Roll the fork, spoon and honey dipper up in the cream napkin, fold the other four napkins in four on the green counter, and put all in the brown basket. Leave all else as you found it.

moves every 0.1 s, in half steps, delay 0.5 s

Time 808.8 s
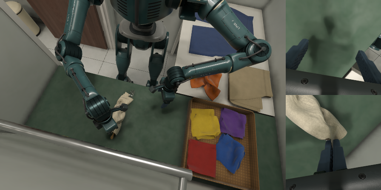C569 R467659269502599483559485421002e425617339 L529668306490599488490511599090e607598330

R522472522502516490500
R520470522502516490500
R518470522504516490500
R516470524506518488500
R516470524506520488500
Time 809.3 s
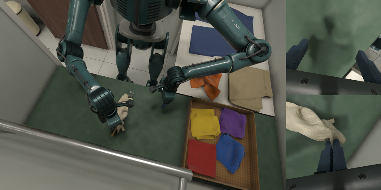C569 R474652273508598483545481413002e426619340 L529668306490599488490510599090e607598330

R516470524506520488500e494494498
R514472522506516490500e486486496
R510476518506514490500e482482496
R506482516506512492500e484486498
R504486512504508496500e488488498
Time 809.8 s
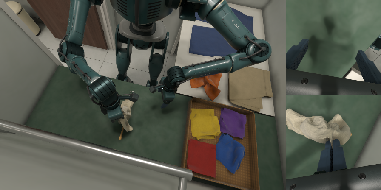C569 R479644280516597484528480406002e426620340 L529668306490599488490510599090e607598330

R502492506502504498500
R500498500
hold
hold
hold
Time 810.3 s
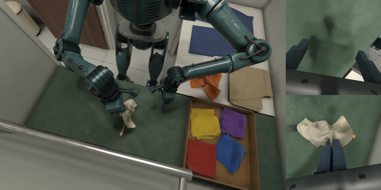C569 R482637285522597486513483402002e423616339 L529668306490599488490511599090e607598330

hold
hold
hold
hold
hold
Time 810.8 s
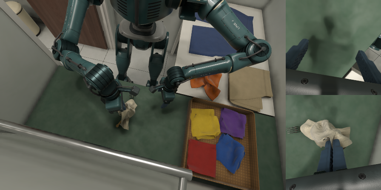C569 R482637285522597487512484402002e422616339 L529668306490599488490510599090e607598330

hold
hold
hold
hold
hold
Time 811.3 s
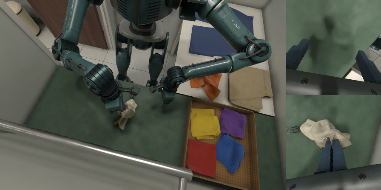C569 R482637285522597487512484402002e422616339 L529668306490599488490511599090e607598330

hold
L494500500502500504500
L488502500506500510504
L484502498510502518500
L480502498512502522505
L476504500514502524500
L474504500514504524503
L476502500514502524500
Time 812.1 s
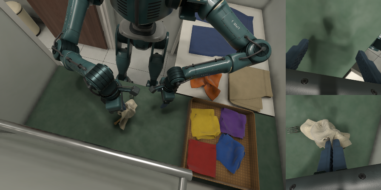C569 R482637285522597487512484402002e422616339 L528668306486599490490508599091e607599330

L478502500514502522503
L476502498514502524500
L476502498514502524500
L478500498512502520500
L482500500510502518503
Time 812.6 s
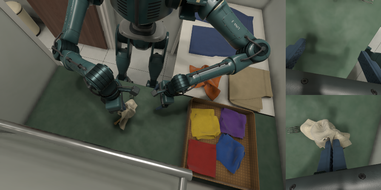C569 R482637285522597487512484402002e422616339 L522669306465594503492494599099e609601332

L486500500508502514500
L492502500504500510500
L494500500502500504500
hold
hold
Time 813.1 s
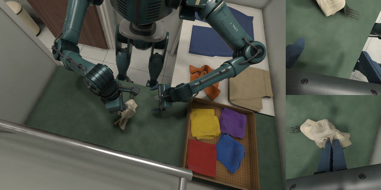C569 R482637285522597487512484402002e422616339 L516669306447584515497480598105e608605333

hold
R492502498
R484506494500498502500
R474512490
R470514488500498504500
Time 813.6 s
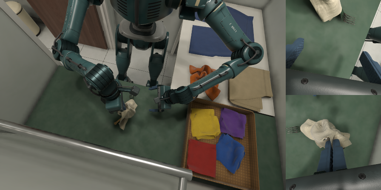C569 R482637285522597487512484402002e422616339 L515669305444581517498478598105e608606333

R466516488500498504500
R466518488500496504500
R466518490500496504500
R466518492
R468520494500498502500
R470520494500496502500
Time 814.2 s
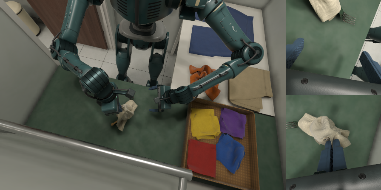C569 R477639283520597487514484402002e419616341 L515669305444581517498478598105e608606333

R470522496
R472524498502498500500
R472524500502496500500
R472524500502496500500
R472526500502496498500
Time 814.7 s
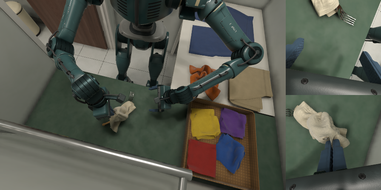C569 R468645281518598488517485403002e414617343 L515669306444581517498478598105e608606333

R470528500504496498500
R472528500
R474528500502498500500
R474528502502496500500
R474530504504496498500
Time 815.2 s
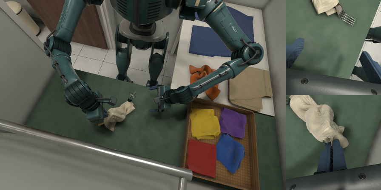C569 R460651280518598490521486403002e410619346 L515669305444581517498478598105e608606333

R474528504504496498500
R474528504504496498500
R476528504504496498500
R476528506506496498500
R476528506506496498500
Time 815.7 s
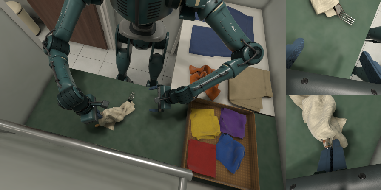C569 R452659281519598493524488404002e407621349 L515669306444581517498478598105e608606333

R476530506506498496500
R476530506506498496500
R478528506506496498500
R480526506506496498500
R484524504504498498500
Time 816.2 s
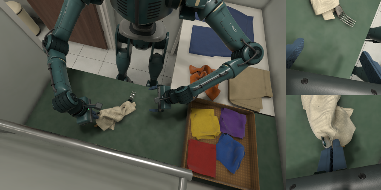C569 R445667282522598498527492404002e405623352 L515669306444581517498478598105e608606333

R486518504502498498500
R490512504502498500500
hold
hold
hold
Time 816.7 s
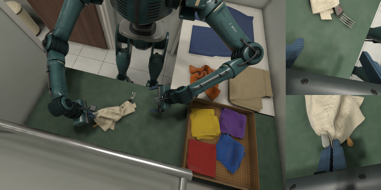C569 R439675284525597504530497405002e405624353 L515669305444581517498478598105e608606333

L496502502500494498497
L490502504502490494491
L484504506502484490500
L480506506502478486495
L478506506504476484500e478492478
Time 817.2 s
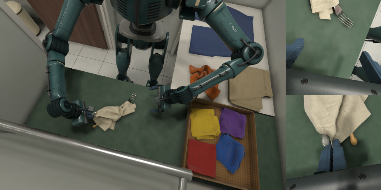C569 R438677284525597505531497405002e405624353 L515669305444581517498478598105e608606333

L476506508504476484494
L478508508502476484500
L478506508502476484495
L480506506504476484500
L480506508504476484495
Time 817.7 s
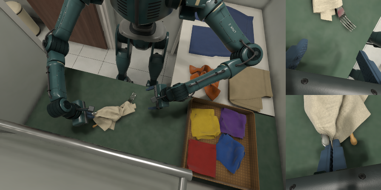C569 R438677284525597505531497405002e405624353 L511671307449585511482477596092e605605330

L478506508504476484500
L478506508504476484494
L480506508504476484500
L480506508502476484495
L478506508502476484500
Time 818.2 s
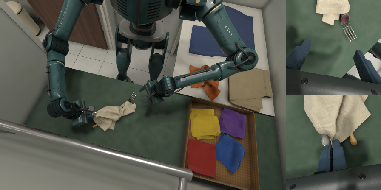C569 R438677284525597505531497405002e405624353 L505672309461592504458479588076e597606324

L478506508504476484495
L480506510504476484500e450500482
L480504510502476484494
L480504510502478484500
L478506510504478484496
